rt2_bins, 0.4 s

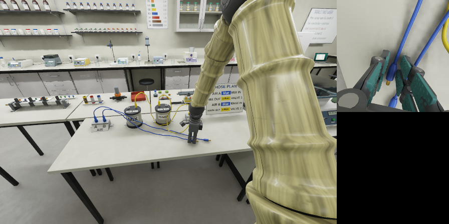R 642 -382 21, 0 1 -100, 83 -56 -1, 23. Base. Head -20 32. Camera 134 -32 600, 79 -30 -53, -35 -94 0

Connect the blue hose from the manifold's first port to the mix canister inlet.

0 128 129 128 128 128 128 255 128 128 128 128 128
